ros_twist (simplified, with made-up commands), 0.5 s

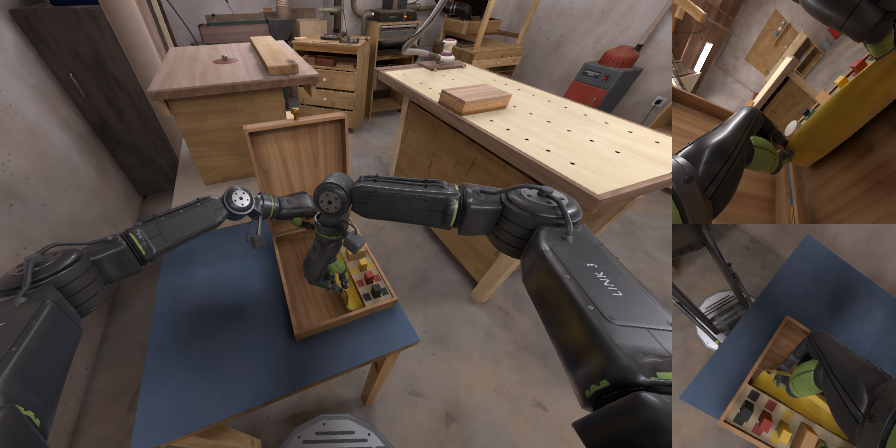R 392 -15 91, -4 -47 -88, -36 83 -43, 0, tips 15 37 125, 17 50 125, 6 45 63, -10 43 56, -22 42 51. L 591 47 86, 29 -34 -90, -20 89 -40, 0, tips 15 -38 124, 17 -52 125, 6 -45 62, -10 -43 56, -22 -42 51. Base. Camera 106 -1 579, 70 -1 -71, -2 -100 0

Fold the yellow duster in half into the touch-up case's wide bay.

right_twist: {linear: {x: -0.027, y: 0.082, z: -0.066}, angular: {x: -0.03, y: -0.02, z: 0.01}}
right_gripper: {position: 0.000}
right_thumb: {thumb_x: 0.000, thumb_y: 0.000, thumb_z: 0.000}
right_index: {index_x: 0.000, index_y: 0.000, index_z: 0.000}
right_middle: {middle_x: 0.000, middle_y: 0.000, middle_z: 0.000}
right_ring: {ring_x: 0.000, ring_y: 0.000, ring_z: 0.000}
right_little: {little_x: 0.000, little_y: 0.000, little_z: 0.000}
left_twist: {linear: {x: -0.028, y: 0.082, z: -0.065}, angular: {x: -0.03, y: -0.01, z: 0.00}}
left_gripper: {position: 0.000}
left_thumb: {thumb_x: 0.000, thumb_y: 0.000, thumb_z: 0.000}
left_index: {index_x: 0.000, index_y: 0.000, index_z: 0.000}
left_middle: {middle_x: 0.000, middle_y: 0.000, middle_z: 0.000}
left_ring: {ring_x: 0.000, ring_y: 0.000, ring_z: 0.000}
left_little: {little_x: 0.000, little_y: 0.000, little_z: 0.000}
cmd_vel: {linear: {x: 0.000, y: 0.000}, angular: {z: 0.000}}
